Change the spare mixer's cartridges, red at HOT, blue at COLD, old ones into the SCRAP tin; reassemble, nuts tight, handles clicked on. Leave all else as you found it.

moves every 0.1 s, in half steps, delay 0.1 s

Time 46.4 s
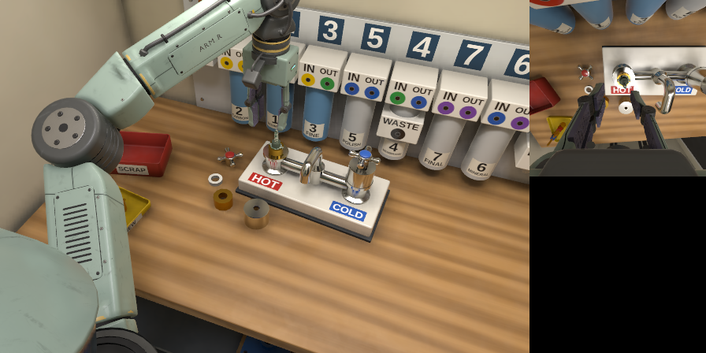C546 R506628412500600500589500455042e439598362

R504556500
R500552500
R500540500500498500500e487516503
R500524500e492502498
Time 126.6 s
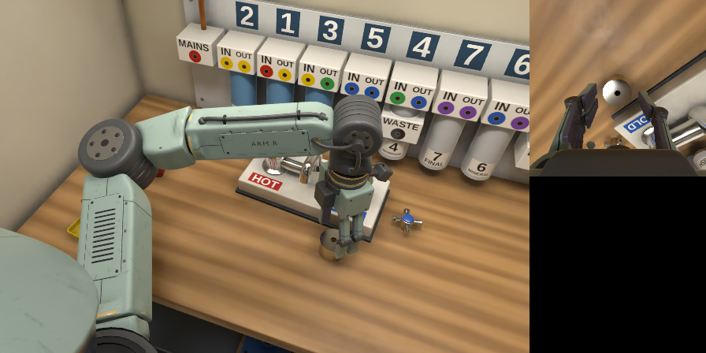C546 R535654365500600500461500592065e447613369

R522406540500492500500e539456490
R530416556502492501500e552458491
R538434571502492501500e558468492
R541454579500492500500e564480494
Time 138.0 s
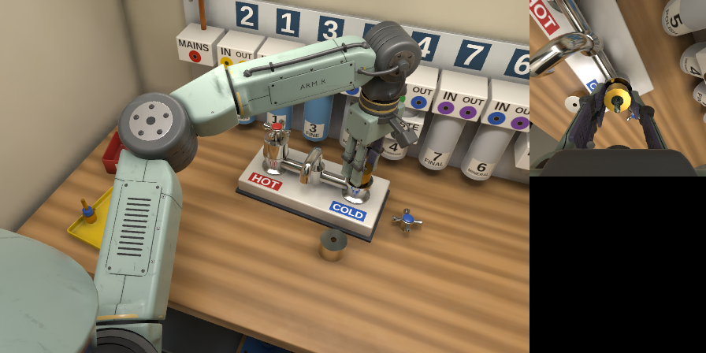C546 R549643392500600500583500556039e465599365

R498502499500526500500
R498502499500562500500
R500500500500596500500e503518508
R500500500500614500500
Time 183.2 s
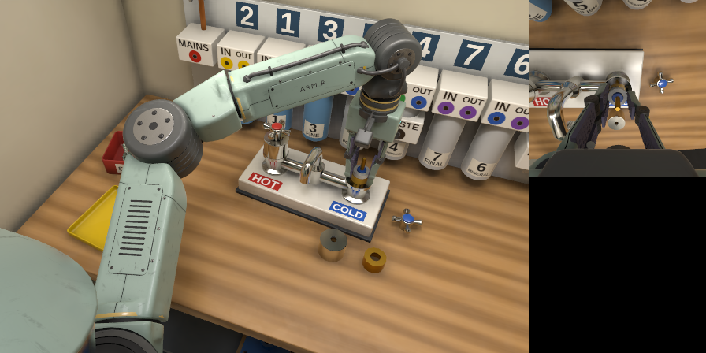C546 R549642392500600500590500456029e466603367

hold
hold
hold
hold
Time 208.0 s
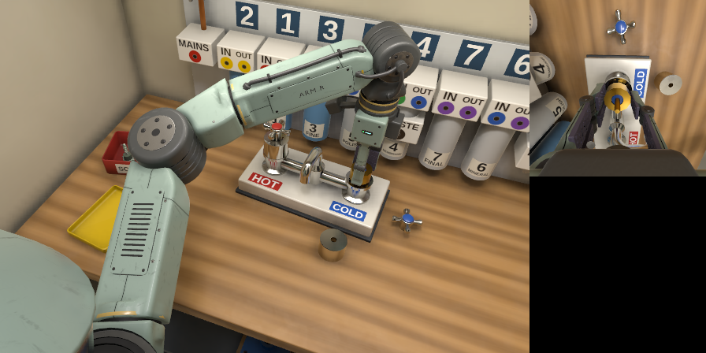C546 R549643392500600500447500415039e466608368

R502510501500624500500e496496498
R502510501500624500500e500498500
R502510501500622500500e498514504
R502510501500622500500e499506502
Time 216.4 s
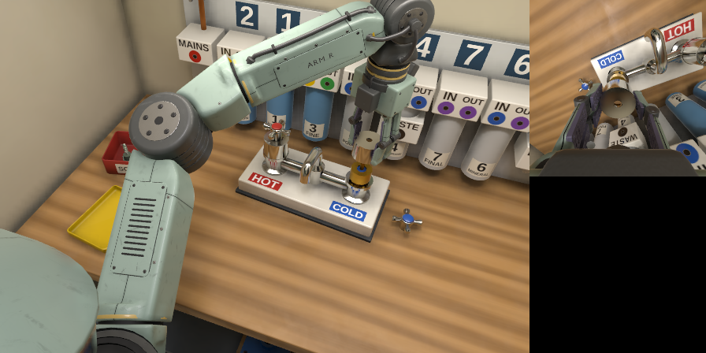C546 R549627392500600500434500575049e470598364

R498530499
R498544499
R500548500e486520511
R500544500e487516507
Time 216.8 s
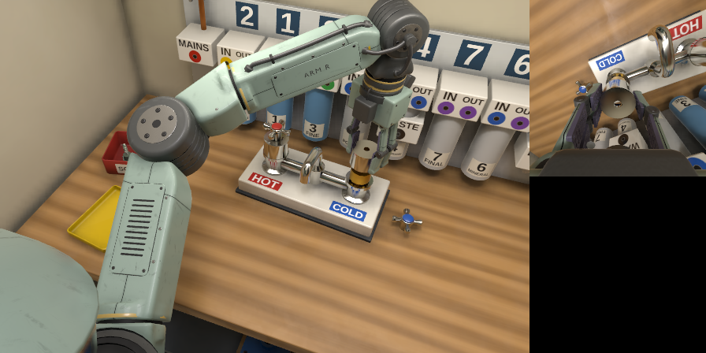C546 R549634392500600500434500575049e468601365

R500536500e490514506
R500530500e493514505
R500526500
R500520500
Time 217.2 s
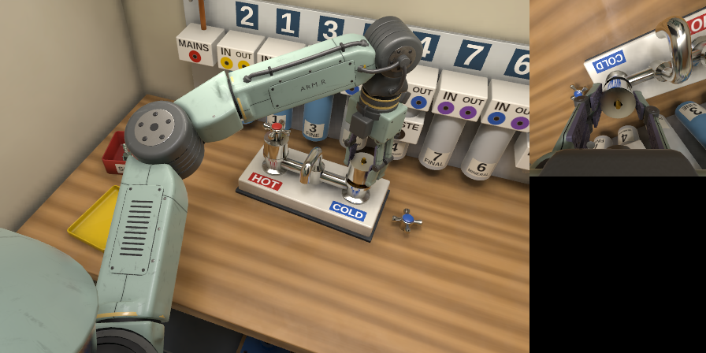C546 R549641392500600500434500575049e466604367

R500512500
hold
hold
R500504500500500500517
hold
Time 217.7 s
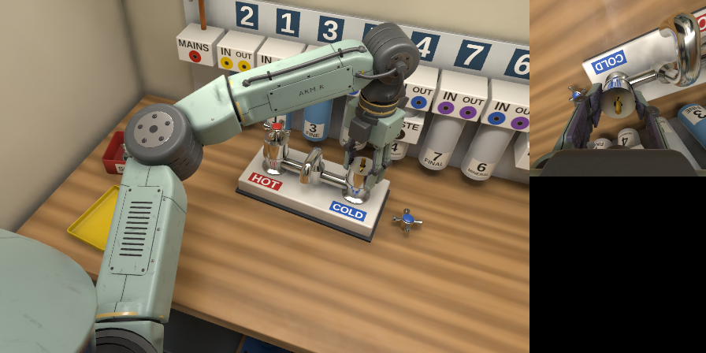C546 R549643392501600500434500575049e465606367

hold
hold
hold
hold
hold
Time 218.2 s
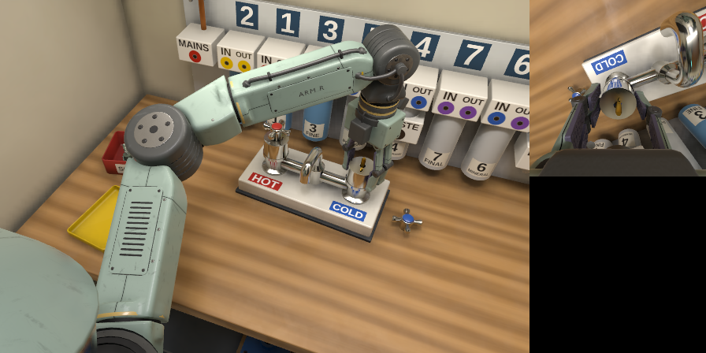C546 R549644392500600500434500575058e465606368

hold
hold
hold
R500484500
R500466500
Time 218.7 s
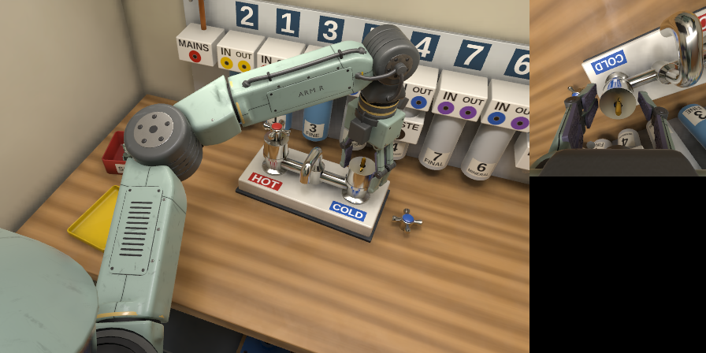C546 R549644392500600500434500575066e465606368

R500444500
R501430498e519464485
R510434494499502502500e525464481
R522446487500506500494e535470484
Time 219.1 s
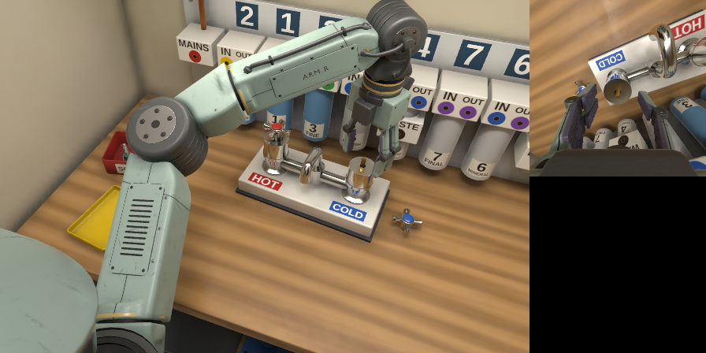C546 R549631392501600500434500575066e468601366

R544474475500508500500e547486488
R563500465500508500500e556498491
R575528458502508501500e559510494
R573552459502508501500e552522500
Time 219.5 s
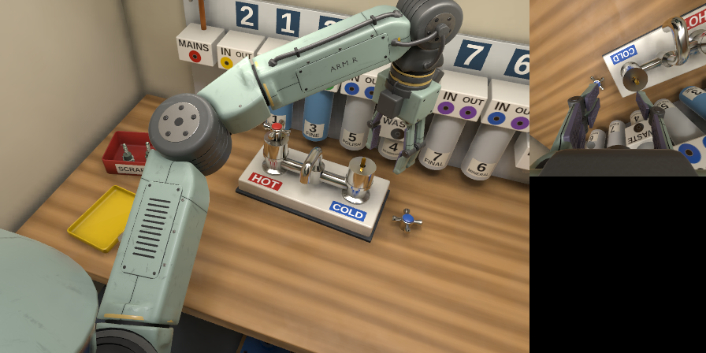C546 R560627386500600500438500578060e477598363

R564576463500508500500e540534505
R552590473498508499500e527542509
R535590480499508497500e513544514
R522584487501508498500e504540513
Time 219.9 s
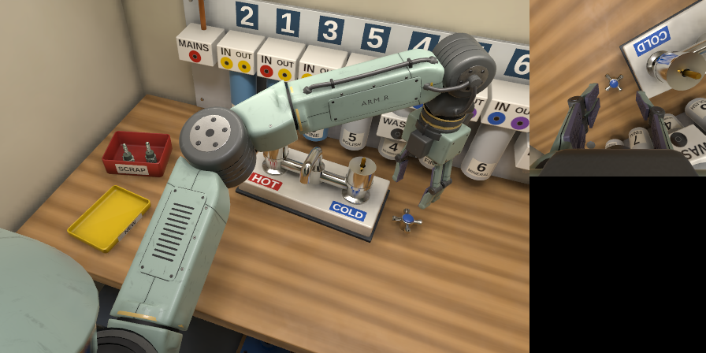C546 R572643379500600500442500582060e486604363

R510564494e501530512
R504544497e500520509
R500524500e497510505
R500514500
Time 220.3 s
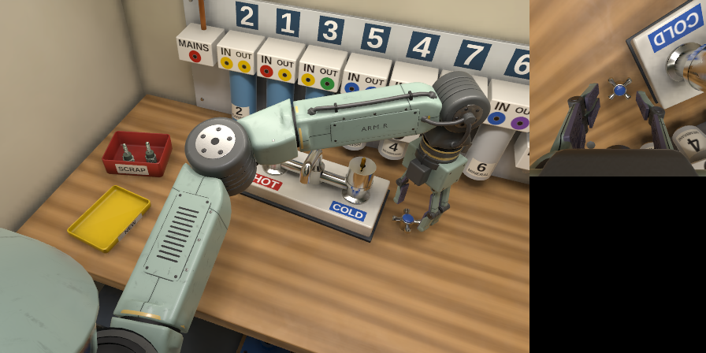C546 R574656378500600500445500583060e486610365

R500506500
hold
hold
hold
R500514500500504500500
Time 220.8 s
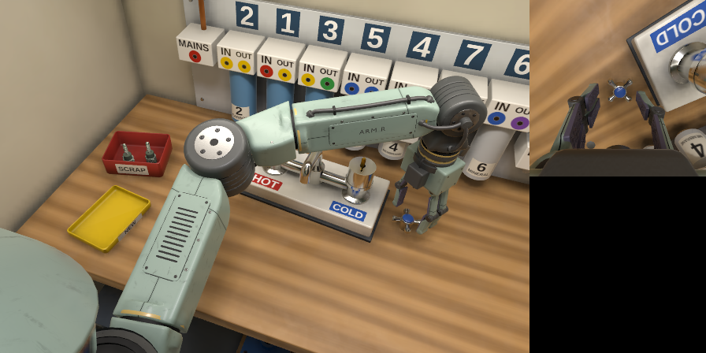C546 R574657378500600500445500583060e486611366

R497528501500508500500
R497536501
R499534502500504500500
R500524500
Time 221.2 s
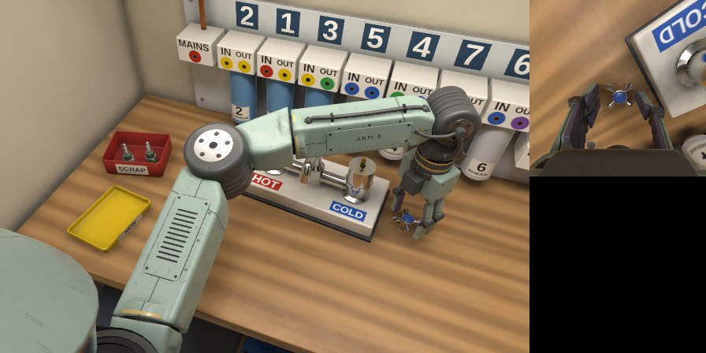C546 R574662378500600500448500585060e485614367

R500514500
R500506500
hold
hold
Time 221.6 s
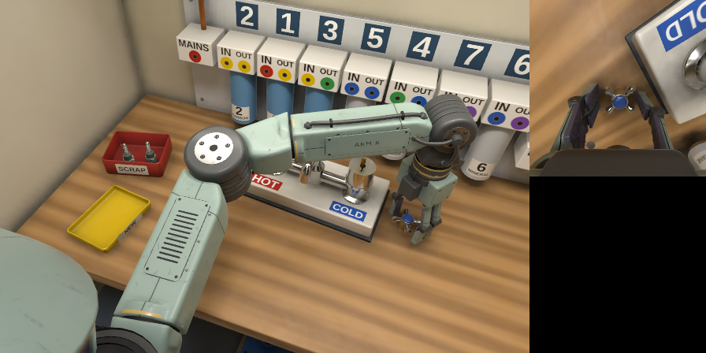C546 R574665378500600500449500586060e485616367

R500500500500500500460
R500500500500500500460
R500500500500500500460
R500500500500500500460
R500500500500500500460
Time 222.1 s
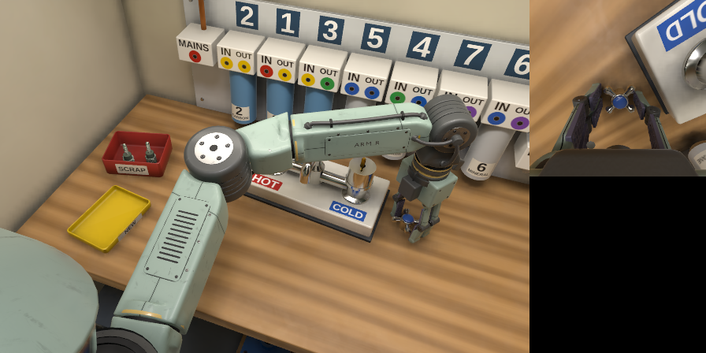C546 R574665378500600500449500586048e485616367

R500500500500500500461
hold
hold
hold
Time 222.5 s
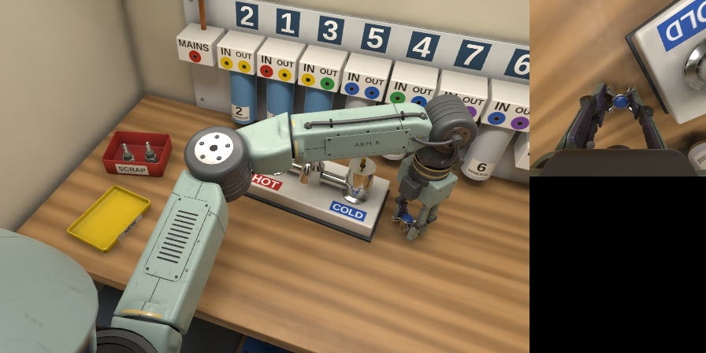C546 R574665378500600500449500586037e485616367

hold
hold
hold
R500486500
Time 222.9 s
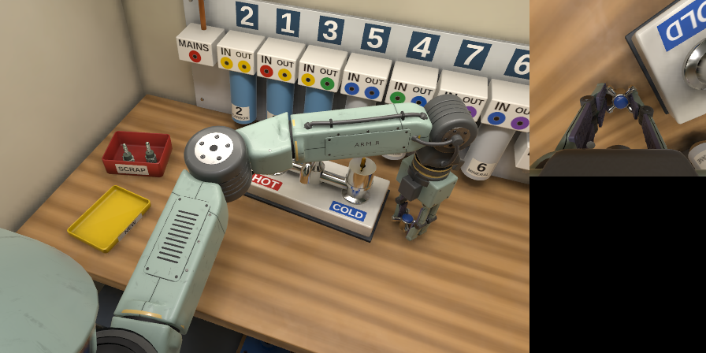C546 R574665378500600500449500586037e485616367

R500470500500494500500e501478494
R497444501500466500500e503464490
R494426504500438500500e502458487
R489412508500426500500e504450484
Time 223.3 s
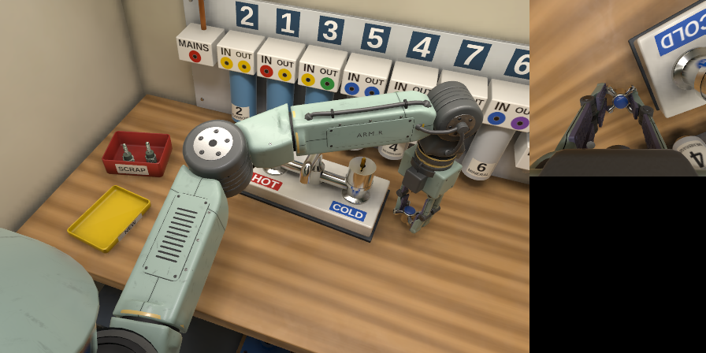C546 R573657378500600500436500576037e485612366

R480404512500422500500e496446482
R470400519500422500500e489444481
R459408524500422500500e480448483
R447420534500422500500e469454486
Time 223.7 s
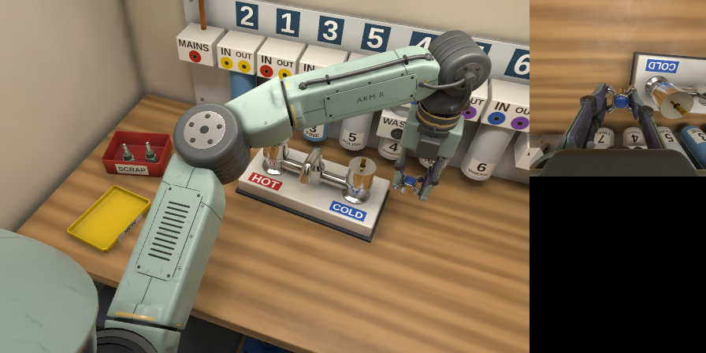C546 R569638381500600500405500531037e484602363

R438436538499422502500e461462489
R438462538499430502500e458474494
R439482536500438500500e455480500
R454500528500462500500
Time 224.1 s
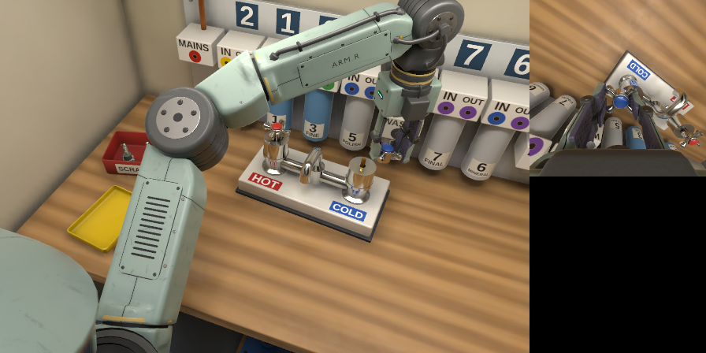C546 R555626390500600500404500473037e473593361

R470506519
R486510511
R493508505
R497504501
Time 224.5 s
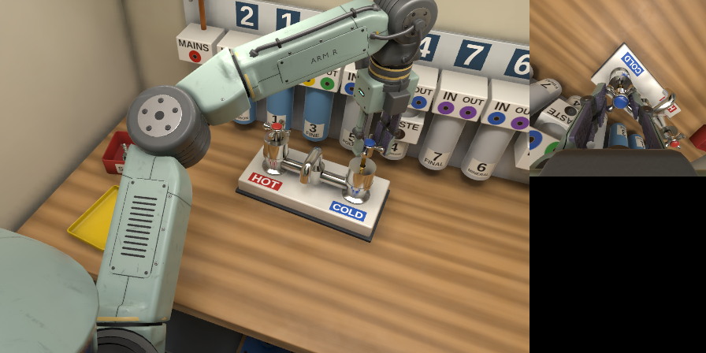C546 R551628393500600500405500467037e470593362

hold
hold
R501510498
R501522498
R501528498
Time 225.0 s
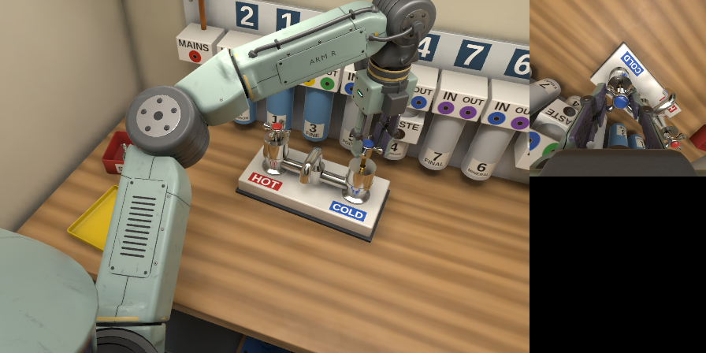C546 R550628393500600500405500468037e469594362

R500526500
R500520500
R500514500
hold
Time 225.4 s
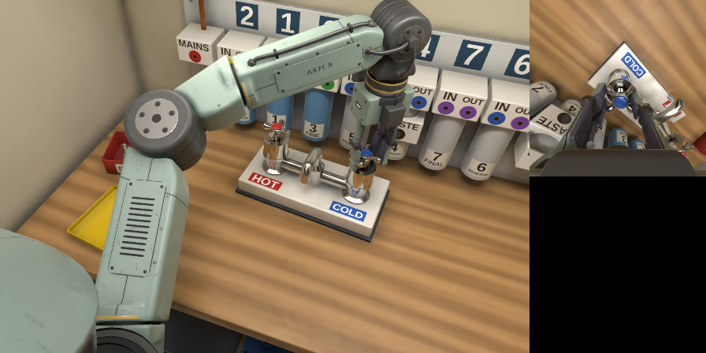C546 R550634393500600500405500468037e468597363

hold
R500510500
R500516500e496500500
R500522500
R500528500
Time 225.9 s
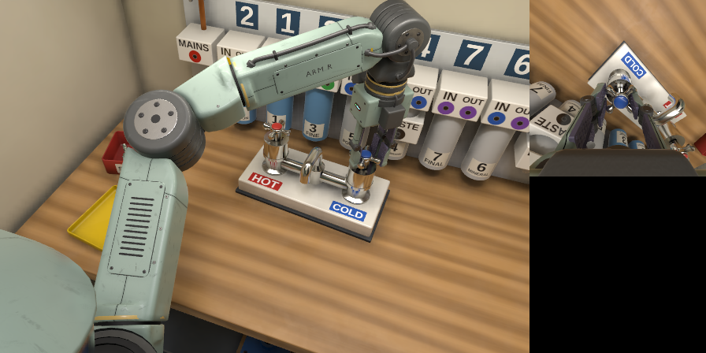C546 R550634392500600500405501468037e468596363

hold
hold
R500518500
R500510500
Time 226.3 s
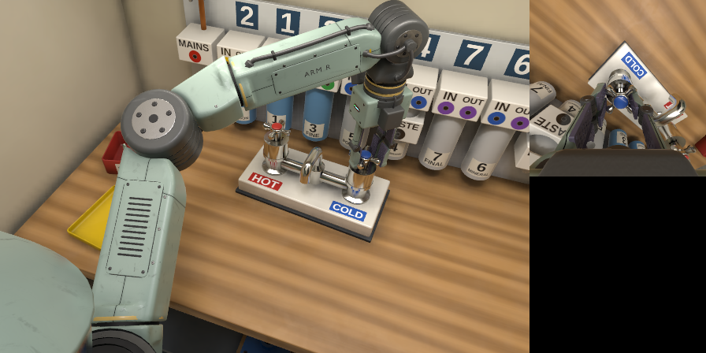C546 R550635393501600501405501467037e467596363

R500502500
R500496500
R501494498
hold
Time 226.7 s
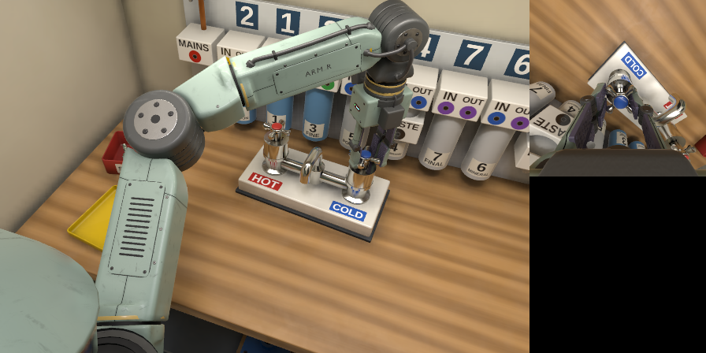C546 R550635393501600500405501467037e468597363

hold
R501494498502500501523
hold
hold
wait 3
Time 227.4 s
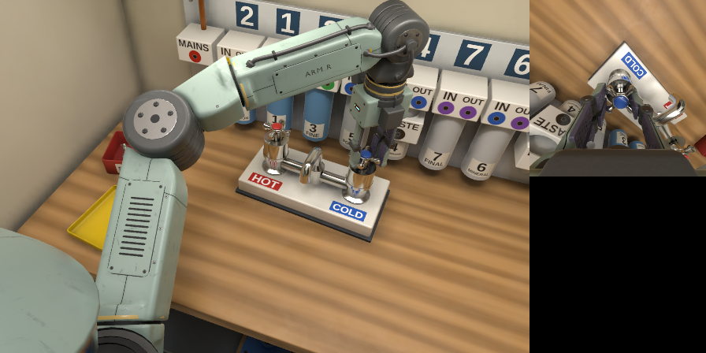C546 R550635393501600500405501467037e467597363

hold
R499502502499500502500
hold
hold
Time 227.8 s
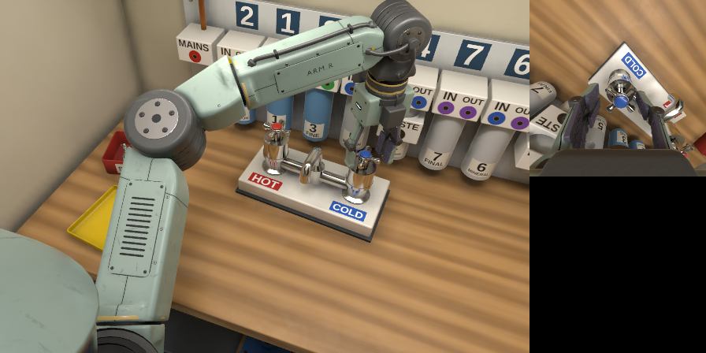C546 R550634393500600500405500468060e468596363

hold
hold
R500484500
R500468500
R497452496e507474486
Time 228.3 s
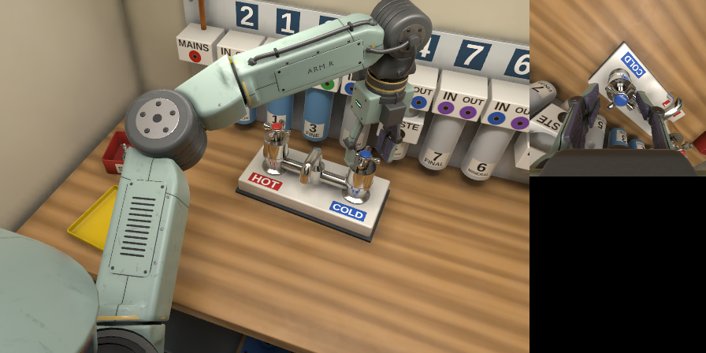C546 R550632393500600500405500467060e468596363

R492450489500500500530
R474458467
R455474443
R437490425e420502502
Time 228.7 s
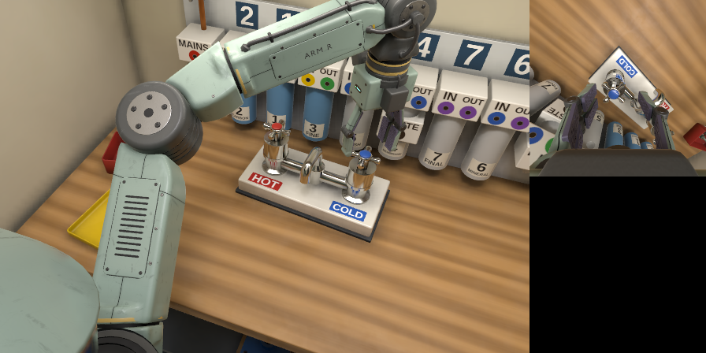C546 R547623388500600500405500468071e467591361

R430498417
R432504418
R442506428
R455506443e449498490
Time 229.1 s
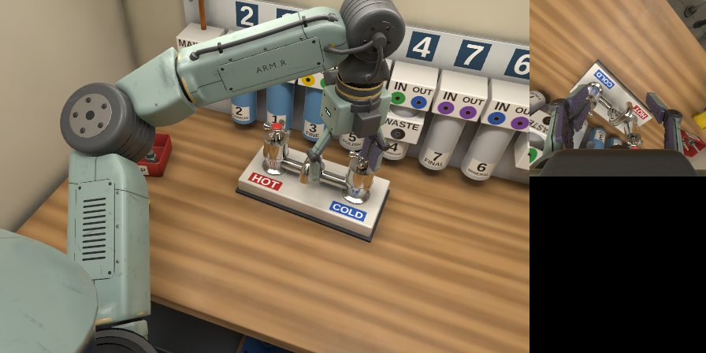C546 R533622372500600501405501468090e450591360

R470506462
R483506480
R490506488
R496504495
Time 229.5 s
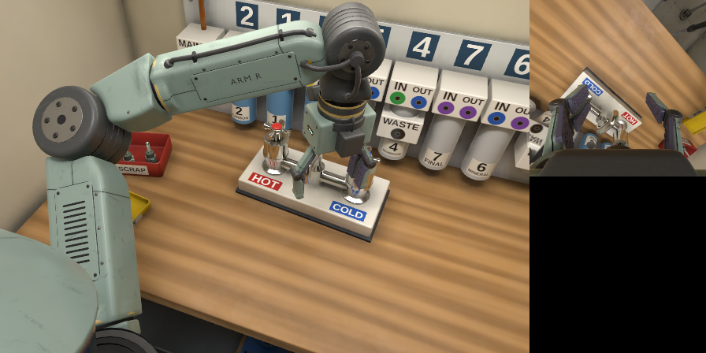C546 R528624365500600500405500467090e442591359

hold
hold
hold
hold
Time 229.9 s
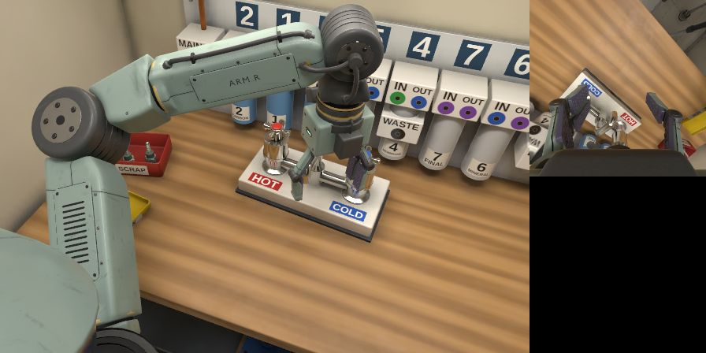C546 R527624364500600500405500467090e442592359

hold
hold
hold
hold
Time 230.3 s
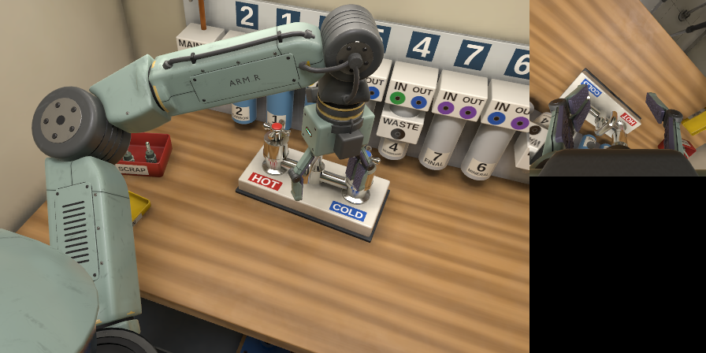C546 R527624364500600500405500467090e442592359

hold
hold
hold
hold
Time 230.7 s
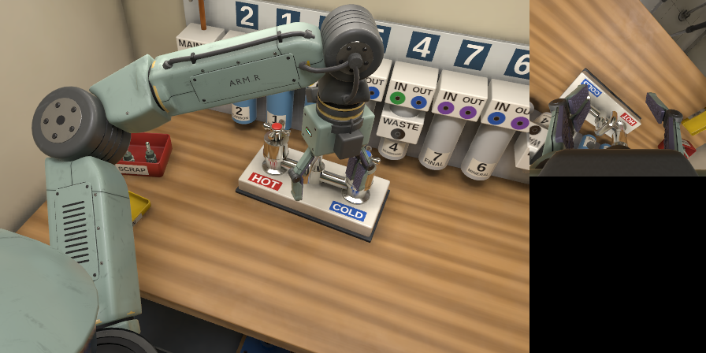C546 R527624364500600500405500467090e442592359

done
